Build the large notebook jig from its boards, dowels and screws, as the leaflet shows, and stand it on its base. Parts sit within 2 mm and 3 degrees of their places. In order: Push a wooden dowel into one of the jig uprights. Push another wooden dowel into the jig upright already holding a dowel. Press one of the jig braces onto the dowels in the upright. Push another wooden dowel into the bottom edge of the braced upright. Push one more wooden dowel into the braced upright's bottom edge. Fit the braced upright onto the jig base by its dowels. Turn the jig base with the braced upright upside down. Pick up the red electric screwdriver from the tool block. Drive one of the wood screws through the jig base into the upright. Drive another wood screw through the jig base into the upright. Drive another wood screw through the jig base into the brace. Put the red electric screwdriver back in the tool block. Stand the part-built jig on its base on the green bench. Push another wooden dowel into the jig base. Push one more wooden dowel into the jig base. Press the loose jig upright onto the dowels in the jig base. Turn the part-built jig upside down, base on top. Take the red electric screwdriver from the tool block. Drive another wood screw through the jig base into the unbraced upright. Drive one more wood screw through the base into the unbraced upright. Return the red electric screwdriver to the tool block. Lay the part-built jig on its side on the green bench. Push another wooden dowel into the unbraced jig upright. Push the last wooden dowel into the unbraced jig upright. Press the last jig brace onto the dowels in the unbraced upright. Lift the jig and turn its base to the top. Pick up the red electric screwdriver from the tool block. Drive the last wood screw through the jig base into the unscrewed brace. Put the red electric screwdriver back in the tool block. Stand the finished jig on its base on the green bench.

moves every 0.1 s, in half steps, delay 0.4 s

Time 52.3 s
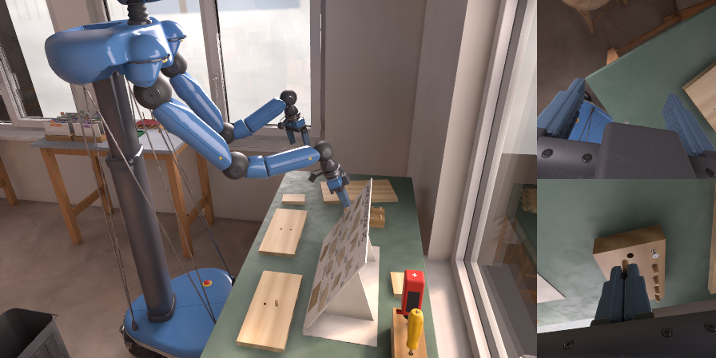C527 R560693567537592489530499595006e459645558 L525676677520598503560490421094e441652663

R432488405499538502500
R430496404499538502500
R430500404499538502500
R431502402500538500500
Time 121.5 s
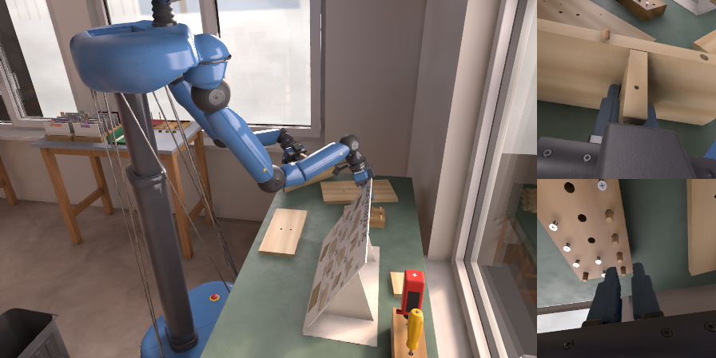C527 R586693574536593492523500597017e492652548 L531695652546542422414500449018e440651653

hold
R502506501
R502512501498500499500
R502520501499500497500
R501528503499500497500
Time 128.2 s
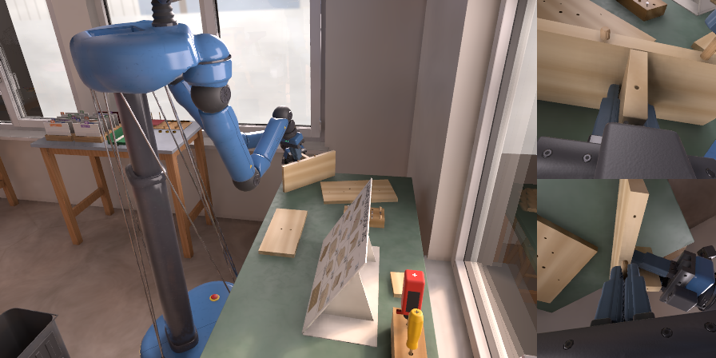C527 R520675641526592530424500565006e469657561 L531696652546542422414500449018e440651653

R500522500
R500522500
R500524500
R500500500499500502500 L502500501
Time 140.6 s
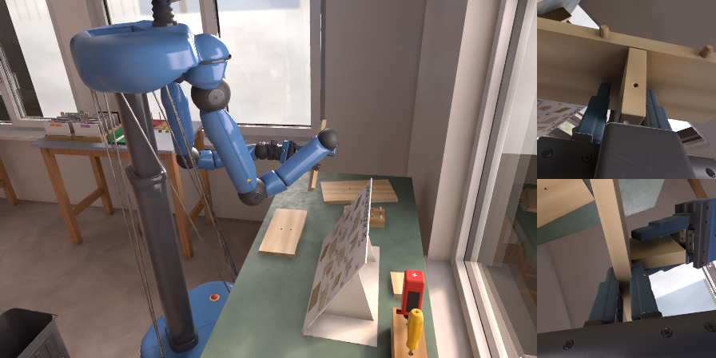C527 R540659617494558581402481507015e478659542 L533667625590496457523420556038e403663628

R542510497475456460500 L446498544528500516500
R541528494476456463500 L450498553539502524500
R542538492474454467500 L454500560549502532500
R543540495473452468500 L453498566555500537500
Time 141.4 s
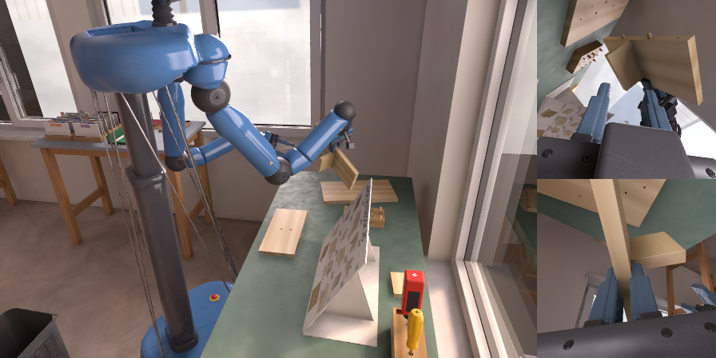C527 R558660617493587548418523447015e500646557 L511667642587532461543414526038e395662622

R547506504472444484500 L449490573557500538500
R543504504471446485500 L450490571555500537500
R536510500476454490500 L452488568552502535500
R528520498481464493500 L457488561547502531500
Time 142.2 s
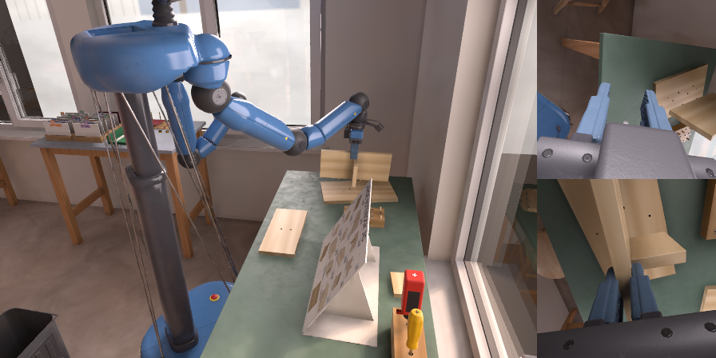C527 R577669618497600504489504401015e514626572 L489664674551585514583456467038e407663630

R498504499
hold
hold
hold
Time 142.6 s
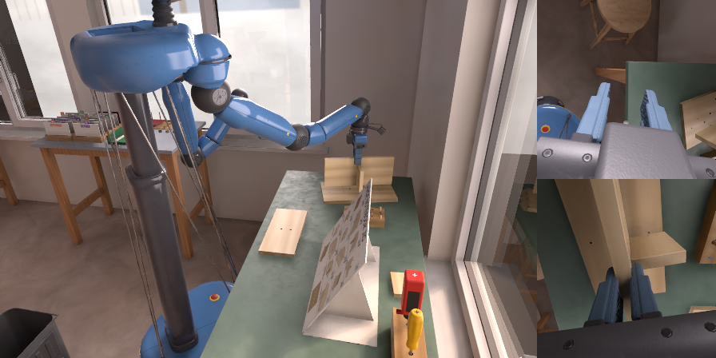C527 R579675618499600500498500400015e514625573 L486663679542587526587469461038e409663631

hold
R497498501499500497500
R497502501
R499504502
R500506500501502498500
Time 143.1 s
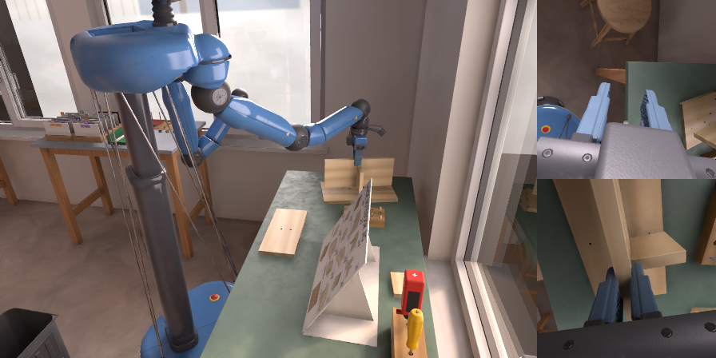C527 R579676618499600500498500400015e514625573 L486663679542587526587469461038e409663631

R500506500
R500508500
R500506500
R498506499
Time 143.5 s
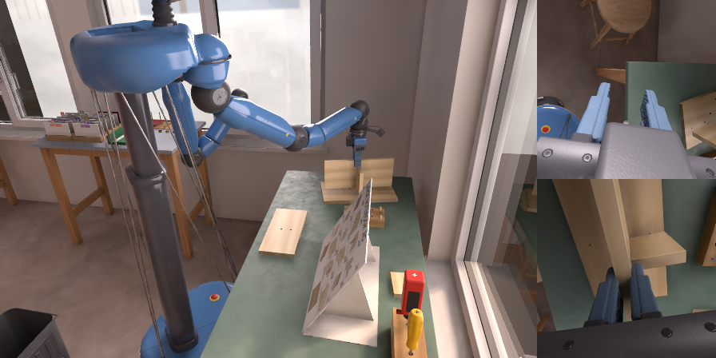C527 R579677618501600500497500400015e513626573 L486663679542587526587469461038e409663631

R498508499
R498508499
R500506500
R500506500
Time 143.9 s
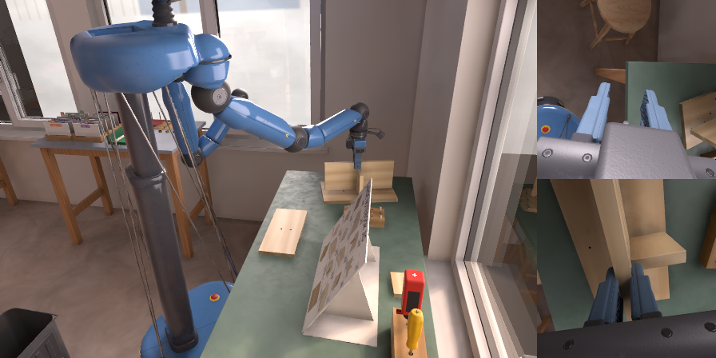C527 R579680618501600500497500400015e513627573 L486663679542587526587469461038e409663631

R498506499
hold
R500498500
hold
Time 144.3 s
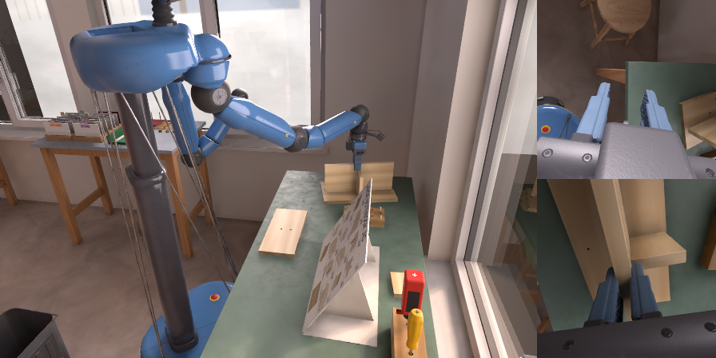C527 R579681618500600500497500400015e513626573 L486663679542587526587469461038e409663631

hold
hold
hold
hold
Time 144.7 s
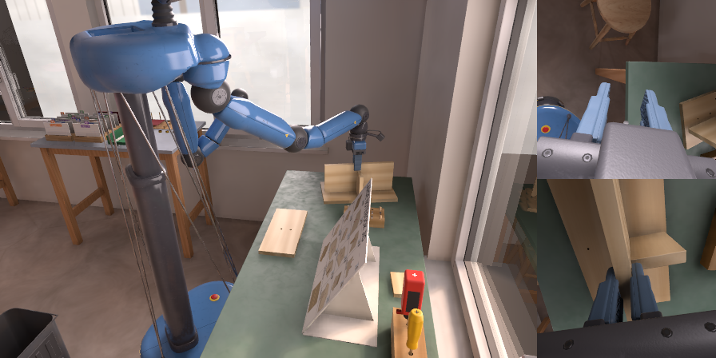C527 R579681618500600500497500400015e513626573 L486663679542587526587469461038e409663631

R497504501
R497510501
R498518499
R498526499
R498532499
R498536499
R498538499
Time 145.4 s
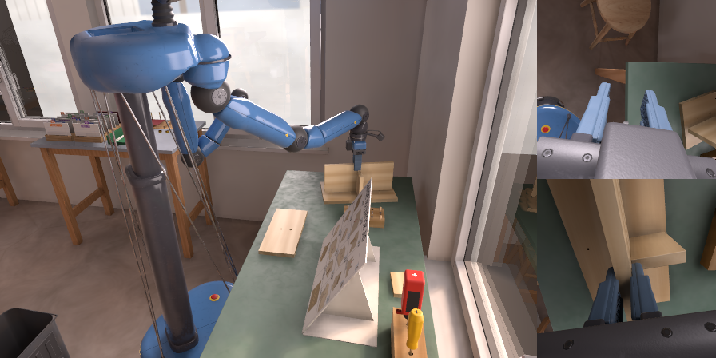C527 R579682618501600500497500400015e513626573 L486662679543587526587469461038e409663631

hold
R498538499499500502500
hold
hold
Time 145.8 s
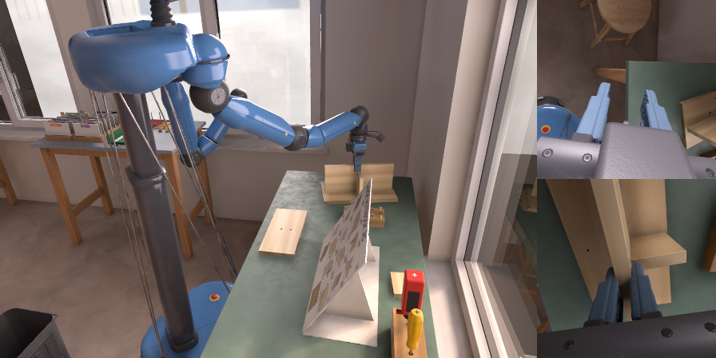C527 R579683618501600500497500400015e513625573 L485662679543586526587469461038e408663631

R498512499 L518506505496506500500
R497488501 L530510507488512496500
R496470503 L546514510479520492500
R493454505501498503500 L557516511472530488500
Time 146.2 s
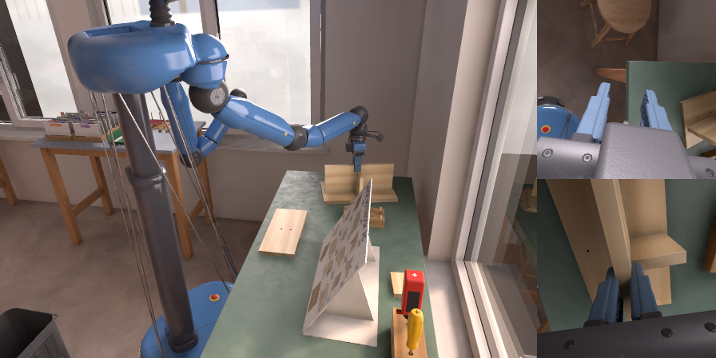C527 R579683618502600500497500400015e513625573 L485662678543586526587469461038e408663631

R482448518509492500500 L565518513467538485500
R466450536515484501500 L571520514463542481500
R449460561522474505500 L576522514460544482500
R435468579529468506500 L577522517460542482500
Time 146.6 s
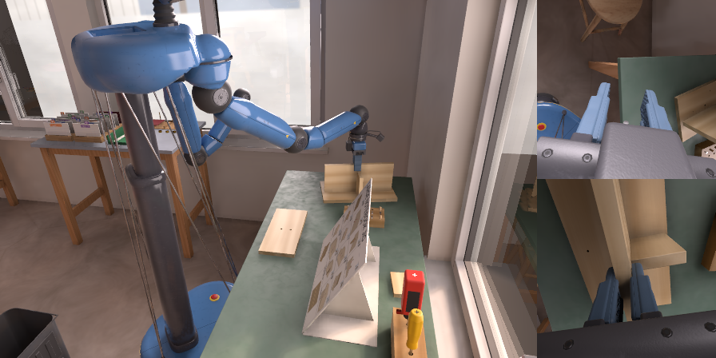C527 R579680619500600500497499400015e513626573 L494665680548587511580461455038e415662637

R431474582530468507500 L571518516463538484500
R434476576529468506500 L561516513468536484500
R438476569526470506500 L553512511473532486500
R442476560524474506500 L545510509476528490500
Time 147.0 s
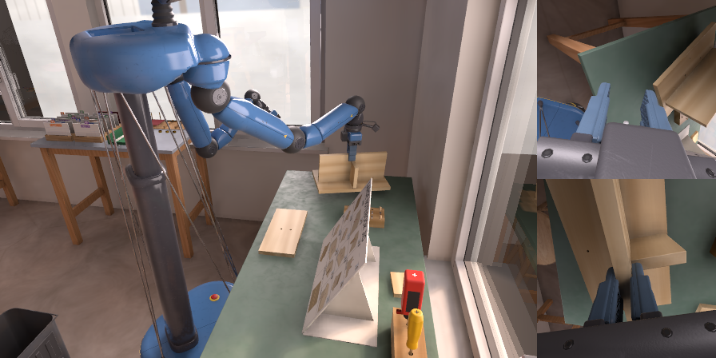C527 R570671629496599513513514402015e509629574 L510670684556577469557437447038e427657652

R448476554522476505500 L539510507478524491500
R457480545521480504500 L532508507482520491500
R467484537516484504500 L524506506488514494500
R480488521510492503500 L514502503493508496500
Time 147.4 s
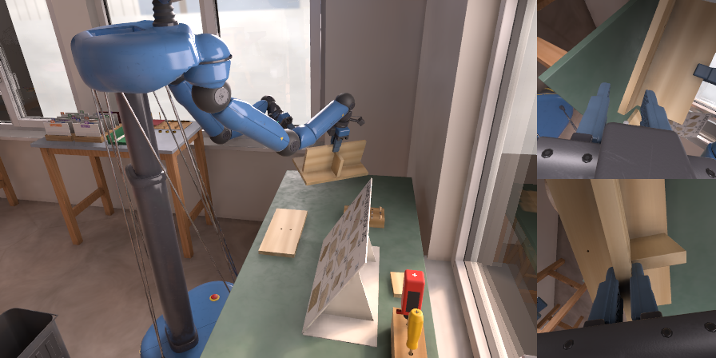C527 R556668645485594531534534412015e505631577 L524674687551560438536420452038e441645667

R492490507506498501500
hold
R497492496504500502500
hold
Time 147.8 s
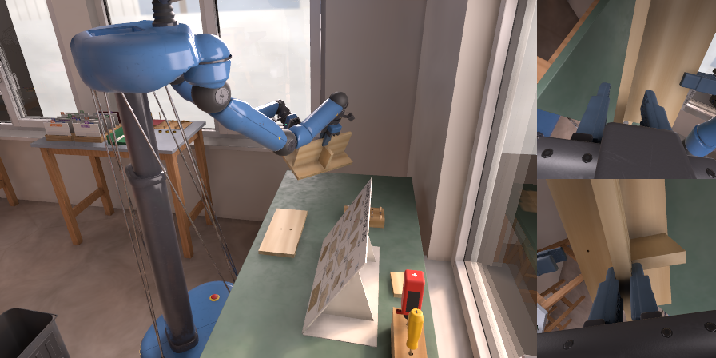C527 R547665655477589539545545423015e503631579 L531675689545548424525412459038e450634676

R500494500505500503500
R500494500 L498500499
hold
hold
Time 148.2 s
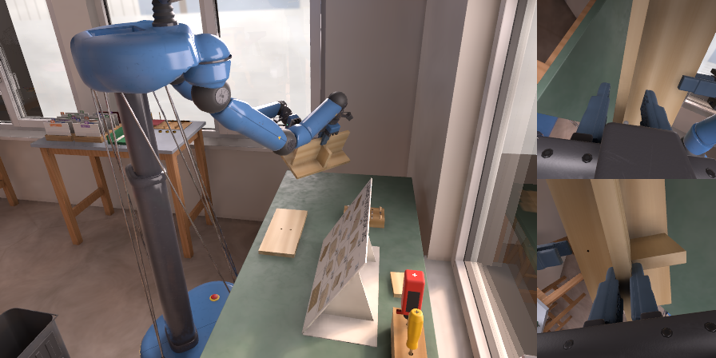C527 R547665655477589540545546423015e503631579 L531675689545547424524412459038e450634676

hold
L499502493
L501506485498500499500
L505512473497500501500
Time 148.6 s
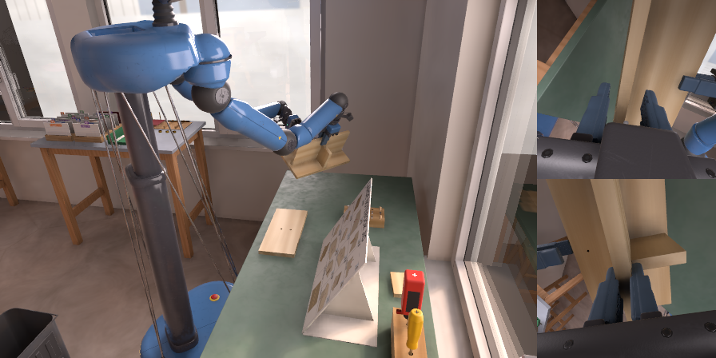C527 R547665655477588541544547424015e503631578 L531675689545547424524412459038e450634676

L509518464
L516520461
L518520460
L517520462
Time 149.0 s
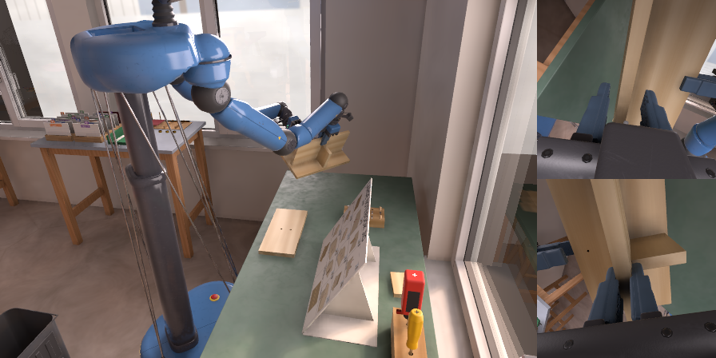C527 R547665655477588541544547424015e503631578 L532677686545547424525412460038e450635675

L515518467
L512512477
L505506485
L502500492
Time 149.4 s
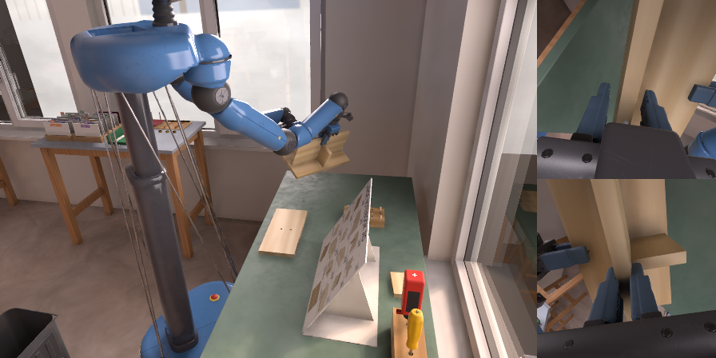C527 R547665655477588541544547424015e503631578 L536682677544547424525412460038e451637670

hold
L498498499
L498498499500500500461
hold
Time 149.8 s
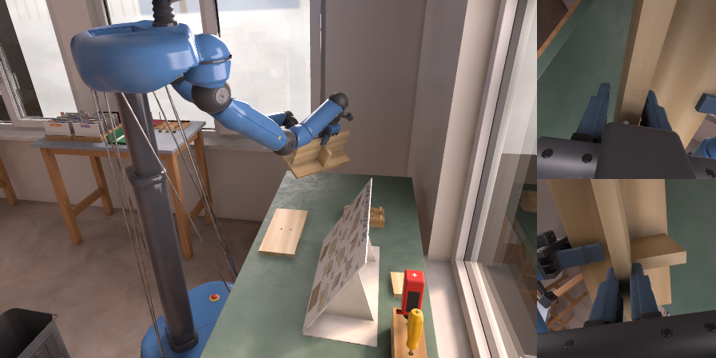C527 R547665655477588541544547424015e503631578 L538684674544547424525412460038e452638669

hold
hold
hold
hold
hold
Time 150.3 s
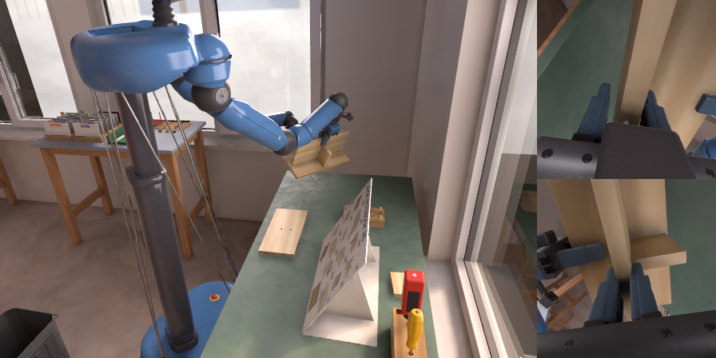C527 R547665655477588541544547424015e503631578 L538684674544547424525412460023e452637669

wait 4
L496496498
hold
hold
L499498497498500499500
R498498499501500498520
hold
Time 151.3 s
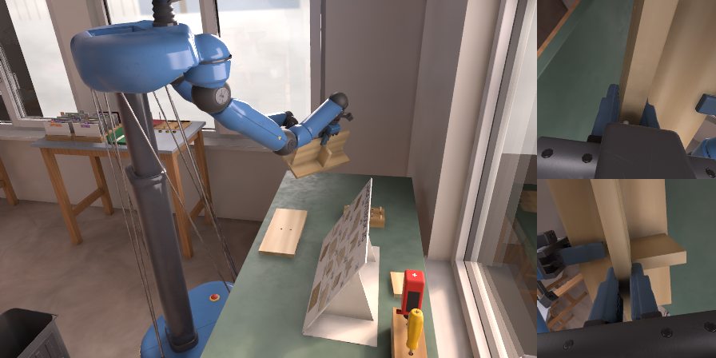C527 R547665655476588541544547424015e503631578 L538684674545547424525412460019e452638668

L498496499500500500500
hold
hold
L498490499
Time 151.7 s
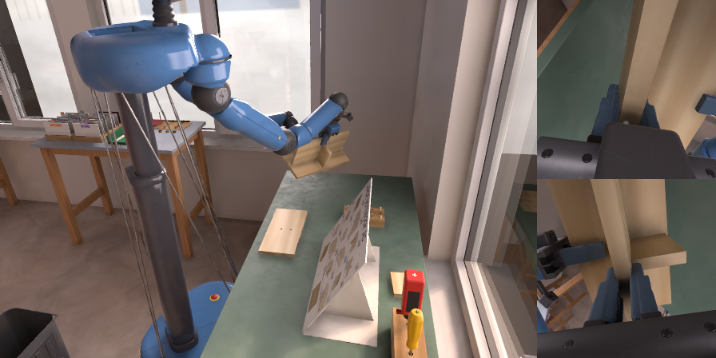C527 R547665655477589540545546423015e503631579 L538685674545546424525411461019e452638669

hold
hold
R500492496
R502482492
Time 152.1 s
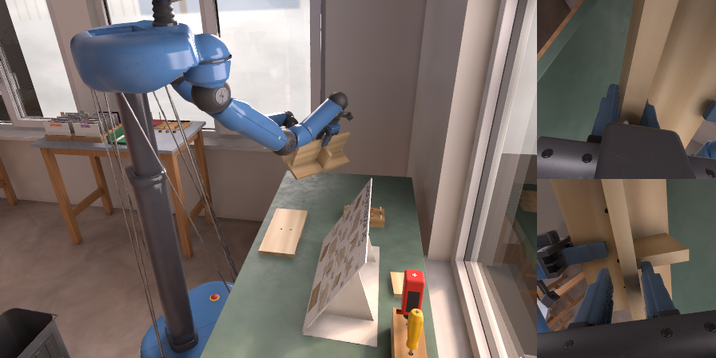C527 R547665655477588541545547424035e503632578 L538685674544548424526412459019e452638668

R505470485
R508460479
R509454478
R508456479
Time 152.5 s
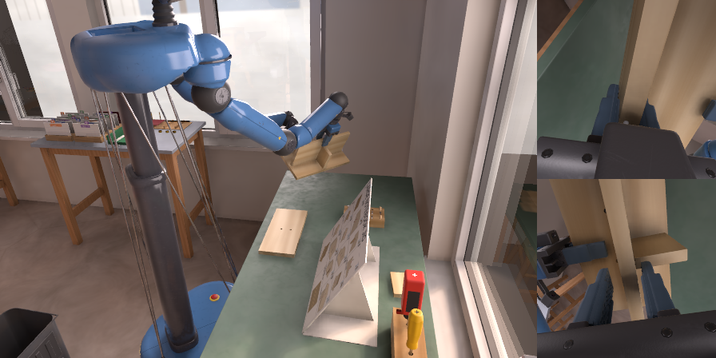C527 R547663655477588541545547424035e504631578 L538685674544548424526412460019e452638668

R505466485
R503478490
R501490494
hold
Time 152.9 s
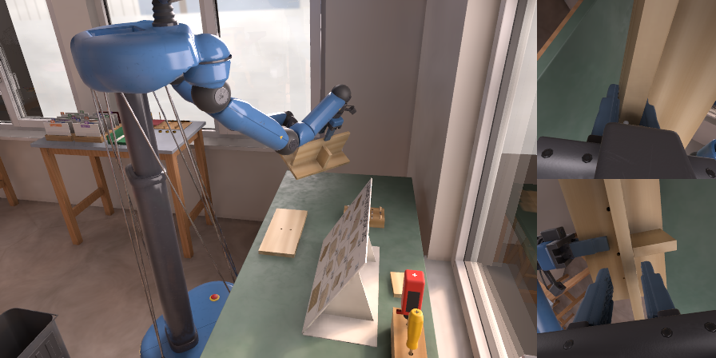C527 R550654650477588541545547424035e506630577 L538685674544548424526412460019e452638668

hold
hold
R498494499 L498488499
R498482499e500482500 L498476499e501482503
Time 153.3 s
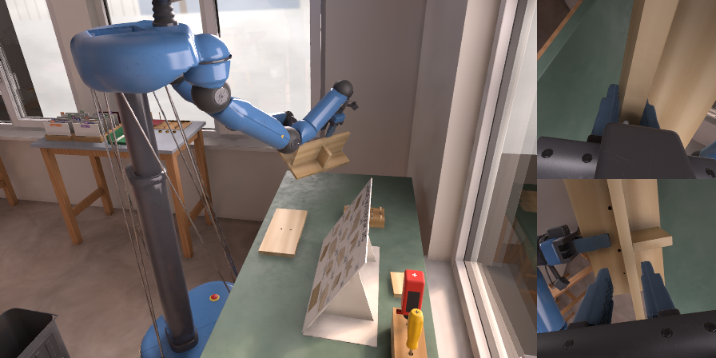C527 R551652649477588541545547424035e507629577 L538685674544548424526412460019e452638668

R496464498e500464500 L498460499e501464503
R496452498e502456501 L496444498e499458502
R496446498e503454504 L495438497495500497500e496462500
R496452498e502458501 L496446498e499460502
R498458499e500460500 L497454501e501458503
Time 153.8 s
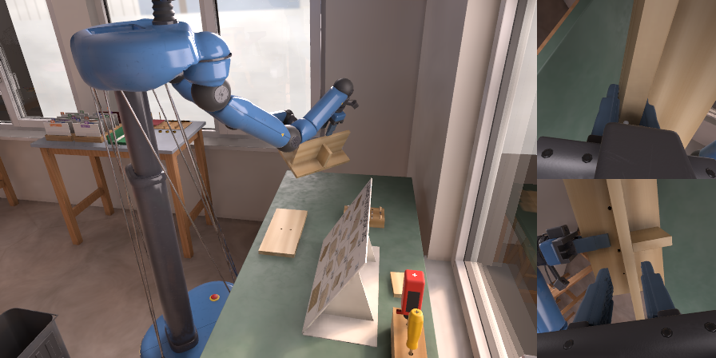C527 R551648649477588541545547424035e507625577 L538681674544548424526412460019e452634668

R498464499e500460500 L498460499496500495500e501458503
R498474499e498464499 L498468499e503458504
hold
hold
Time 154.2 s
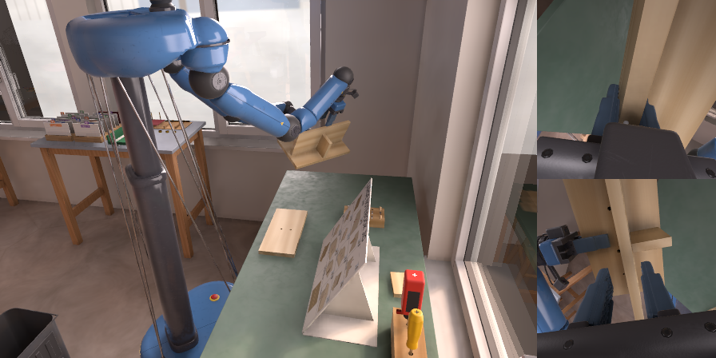C527 R550637649477588541545547424035e507616577 L538670674544547424526412460019e451626668

hold
hold
hold
hold
